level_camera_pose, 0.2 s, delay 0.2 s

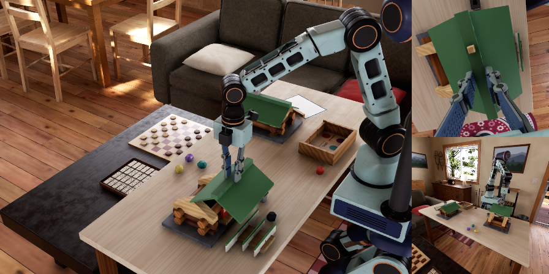R 57 884 1150, 0 100 0, 83 0 -56, 21. Base. Camera 1093, -1 55 84, 100 3 0
R514721537500600500583500444021 B500500500

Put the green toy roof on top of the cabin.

R499726547502600504583501444011
